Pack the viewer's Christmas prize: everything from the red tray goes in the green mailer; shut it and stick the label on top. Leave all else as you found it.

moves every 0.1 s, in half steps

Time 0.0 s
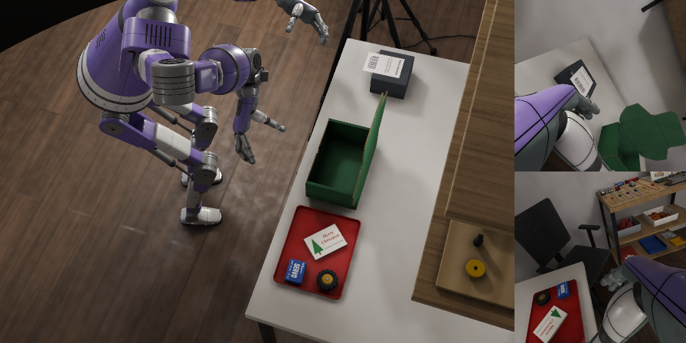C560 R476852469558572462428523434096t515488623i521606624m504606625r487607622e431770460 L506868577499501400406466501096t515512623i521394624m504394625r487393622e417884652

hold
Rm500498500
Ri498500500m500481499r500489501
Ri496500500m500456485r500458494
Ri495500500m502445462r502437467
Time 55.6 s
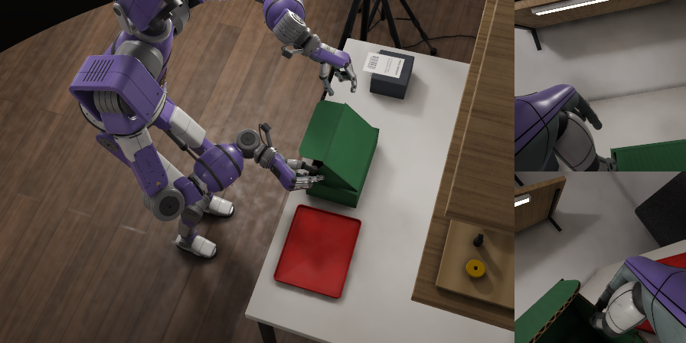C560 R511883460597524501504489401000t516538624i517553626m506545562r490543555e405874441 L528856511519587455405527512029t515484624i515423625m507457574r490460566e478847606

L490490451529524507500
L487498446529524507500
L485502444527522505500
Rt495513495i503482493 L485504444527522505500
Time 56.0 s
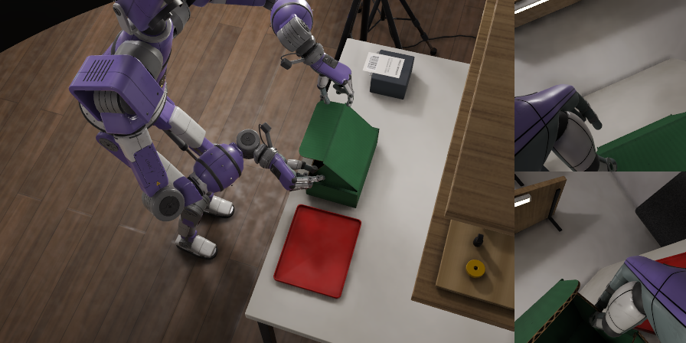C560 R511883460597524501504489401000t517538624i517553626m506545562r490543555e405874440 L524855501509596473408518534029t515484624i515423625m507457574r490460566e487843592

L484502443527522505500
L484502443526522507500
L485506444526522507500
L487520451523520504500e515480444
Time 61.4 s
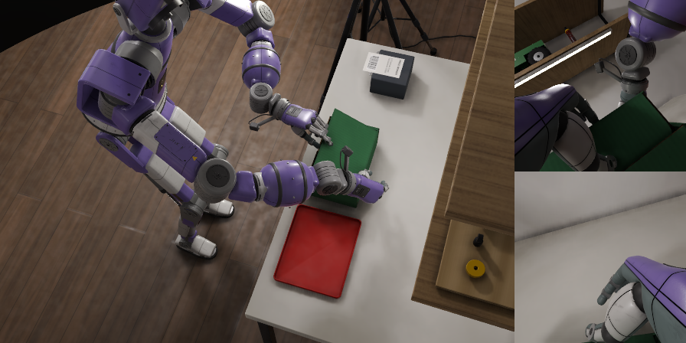C560 R550894462528570566578523442018t515524624i515570626m506544574r490540566e446836433 L514882486561567459444574537026t516479624i515422625m507456572r490460564e467867591

L493502502520500531500t499500500i501504500m500500497r500500497
L492504503520500531500t499506500i500501500m500500503r500500503e532476491
L490510502517502529500i500500501e528476490
L490518502516502525500i500501500e519486490
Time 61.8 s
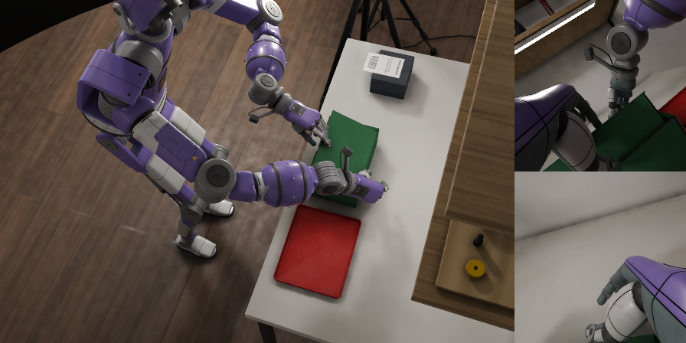C560 R550894462528570566578523442019t515523624i515570626m506544574r490540566e446836433 L511883486544584470430553547029t515482624i515420626m507457573r490460565e473862589

L490528502509500514500i500503500e504500496
L490536502e492508501
L493536502i500504500
L496532502
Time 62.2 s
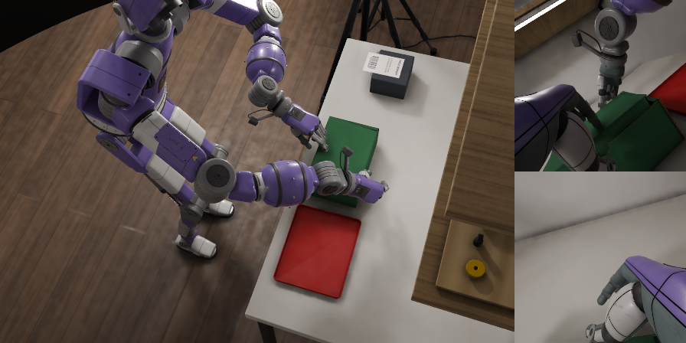C560 R550894462528570566578523442019t514523624i515570626m506544574r490540566e446836433 L509890487539588474427547550031t515484624i514420626m507456574r490460566e473863588

L499528501i501505499
L499524501i501506499
Rt500500501 L500514500
hold
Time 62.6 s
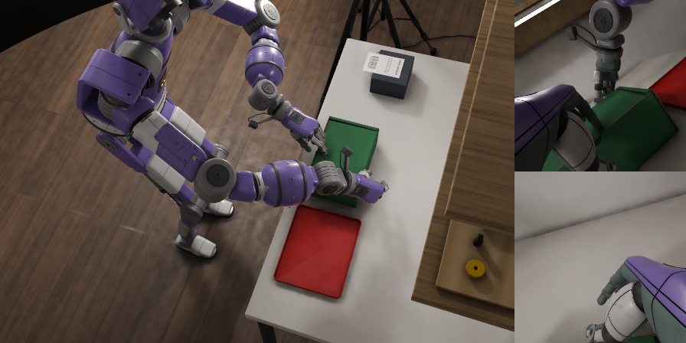C560 R550894462528570566578523442019t514523624i515570626m506544574r490540566e446836433 L509894487540588473427548549030t515484624i514421625m507456574r490460566e471864589

Li501506500
Li502507500
Rt500500499 L497504503t500498500i501505500
L487490515499498499500t501492500i501509500
L482476532497494492500t500489500i500512500
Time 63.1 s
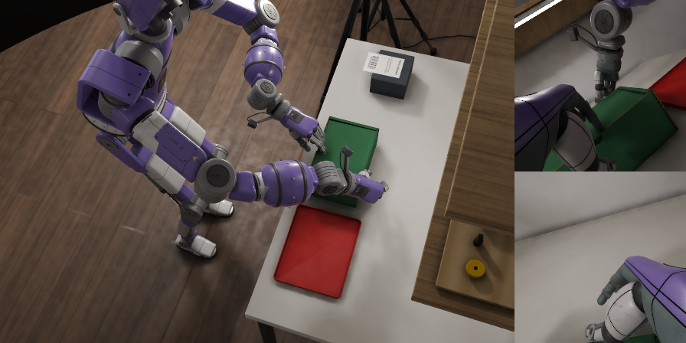C560 R550895462528570566578523442019t515524625i515570626m506544574r490540566e446836433 L508893489540587473427549549026t515481624i515424625m507456574r490460566e470865590

L501476559495494488500t500493500
L522488581493494486500t500497500m500500499r500500499e483476576
L534498589493494486500t500501500m499500500r499500500e482468580
L538500590493492486500t500498500i500503500r499500500e478466576
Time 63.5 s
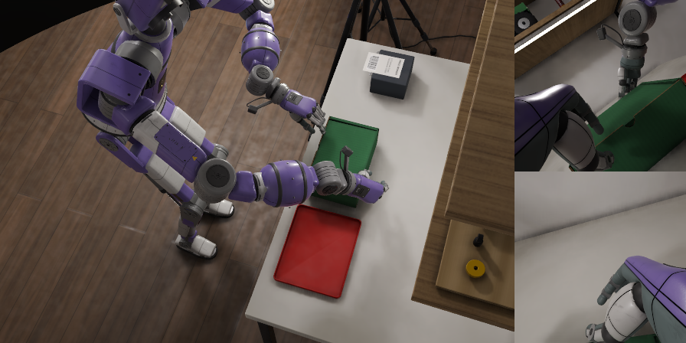C560 R550895462528570566578523442019t515524624i515570626m506544574r490540566e446836433 L512890504550582471430558543015t515474624i515432625m506457574r490460566e466860605

L540502591492492485500i500505499r500499500e473464573
L538502593492494485500t501491498i501510497m500500497r501499498e473462567
L537502591493494486500t500501500i499500500m501500500r501500500e474464560
L538502590493492486500t500496500i500503500m501500500e475464550
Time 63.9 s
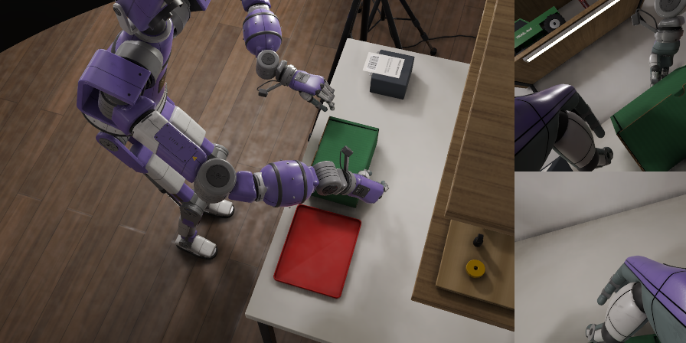C560 R550895462528570566578523442019t515524624i515570626m506544574r490540566e446836433 L521890524560574469435567536007t516469623i516439624m506457572r490459565e461852620

L540502591493492483500t499502501i499496501m500500502e474464544
L537502591493492483500t500497500i500502500e478466540
L534502591492492485500t500502501i500497501
L536498593492492485500
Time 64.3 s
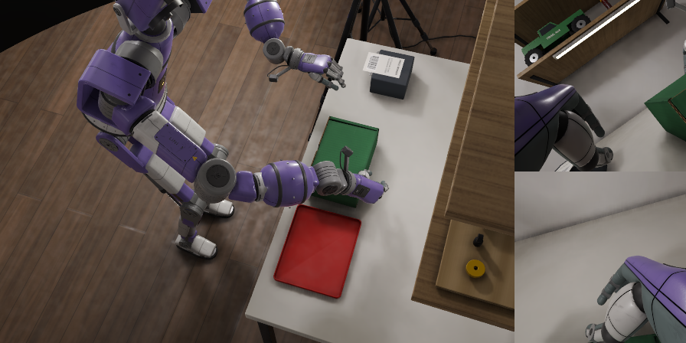C560 R550895462528570566578523442019t515524624i515570626m506544574r490540566e446836433 L530890544570565469442576528008t515470624i515437625m506457574r490460566e456845629

L535496590492492482500
L534496591490490481500t500501500
L535498587490490481500
L536506583492490482500
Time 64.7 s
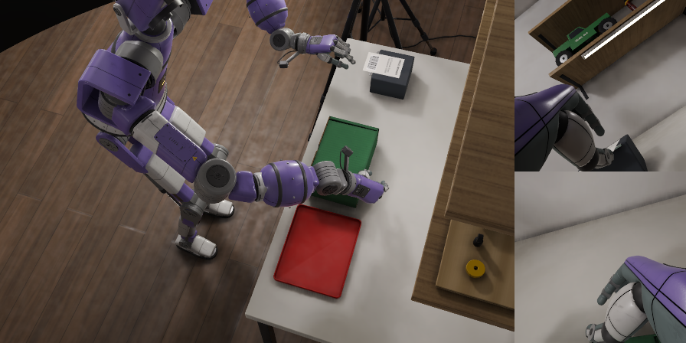C560 R550894462528570566578523442019t515524624i515570626m506544574r490540566e446836433 L538888564580552470451585519011t515472625i515435626m506457574r490460566e454841632

L533522550494494489500
L526534515e511528478
L516526500500498497500
L505510497
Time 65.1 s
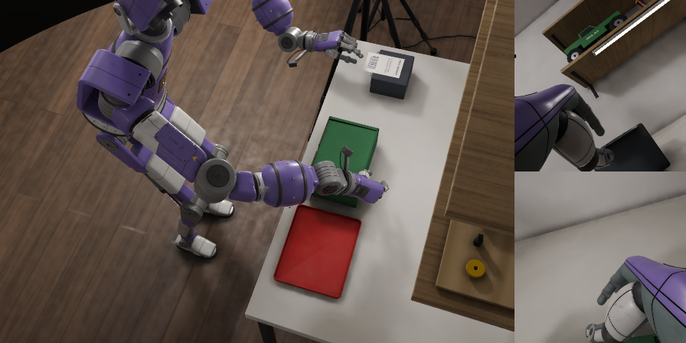C560 R550895462529570566578523442019t515524624i515570626m506544574r490540566e446836433 L544893570583547471456588515012t515472625i515435626m506457574r490460566e455845629

hold
hold
L511500496t500496500i500503500
L522500493t500494500i500505500
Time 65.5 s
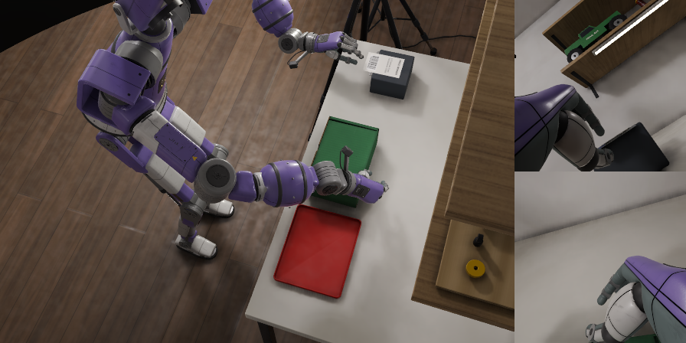C560 R550894462529570566578523442019t515524624i515570626m506544574r490540566e446836433 L545894570584547471456588515011t515471625i515435626m506457574r490460566e455846629

L528500493t500494500i500506500
L526500491t500495500i500506500
L526500491t500495500i501506500
L524500491t500495500i501506500
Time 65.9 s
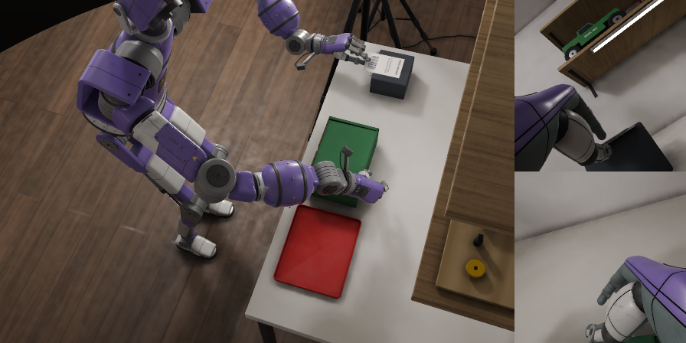C560 R550895462528570566578523442019t515524624i515570626m506544574r490540566e446836433 L551894568584547471456589515000t515464625i516442626m506457574r490460566e457848626

L515500495t500495500i501506500
Lt500495500i501505500
Lt500497499i500504499
Lt501493497i501508497m500500498r500500499
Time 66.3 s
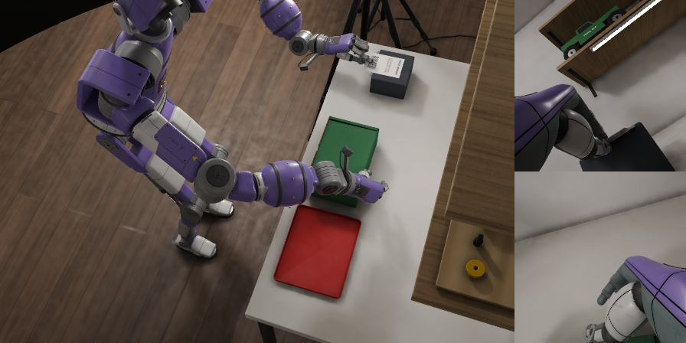C560 R550894462529570566578523442019t515524624i515570626m506544574r490540566e446836433 L553893567584547471456589515000t515461625i517446626m506457574r490460566e458849625

Lt501488495i502513495m500500497r500500497
Lt501487495i502514494m500500497
Lt501489496m500500497r500500497
Li502513495m500500497r500500497
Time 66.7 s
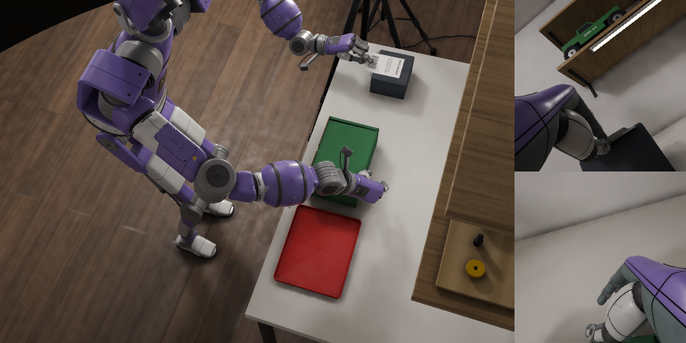C560 R550895462529570566578523442019t515524624i515570626m506544574r490540566e446836433 L553893567584546471456589515000t515459624i516447626m506457571r490460563e458849625

L499500501m500500497
L497482500499500499500m500500497r500500497
L496464502498500493500
L496452502498500490500t501489496i502513495m500500497r500499497
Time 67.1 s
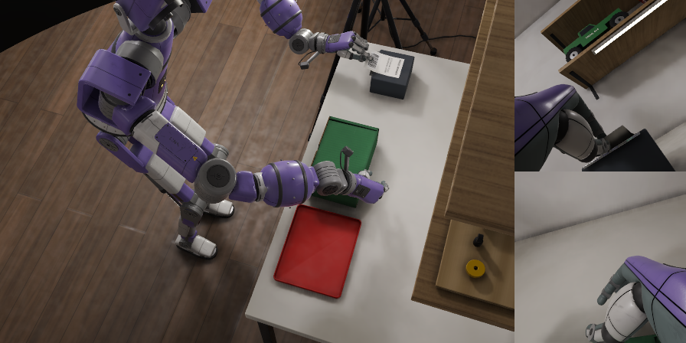C560 R550895462528570566578523442019t515524624i515570626m506544574r490540566e446836433 L553889567585544471458590514000t515459624i517448625m506457567r490460559e458847626

L499444501496500489500
L504438498496500489500m500500497
L505434494496500489500m500499498r499499499
L502436480495500488500
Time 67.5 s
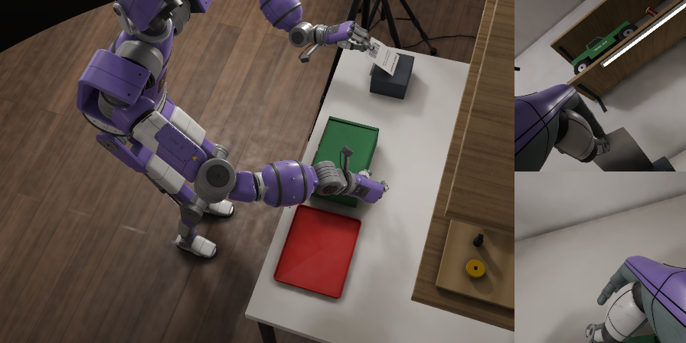C560 R550895462528570566578523442019t515524624i515570626m506544574r490540566e446836433 L553876567588537470465593512000t515459624i517448625m506456564r490459557e458843629

L495442461496500489500
L480466435498500493500m500499499r500499499e509512487
L469490417e510530474
L465502410e506544466
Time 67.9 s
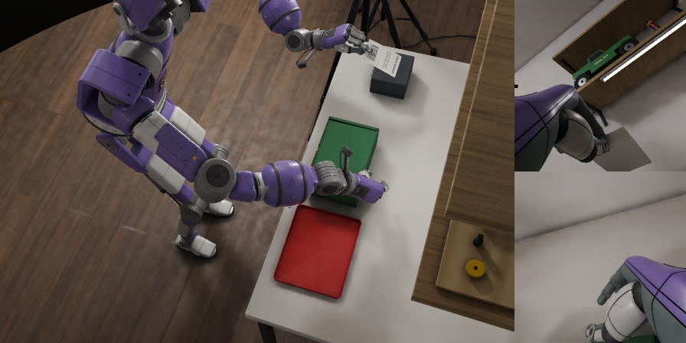C560 R550895462529570566578523442019t515524624i515570626m506544574r490540566e446836433 L549868554590531469470595510000t515459624i517448625m506455563r490457556e459846626

L463504409e506548460
L462504407499500499500e506550454
L463502406e507550447
L463504406500500500500e505550443
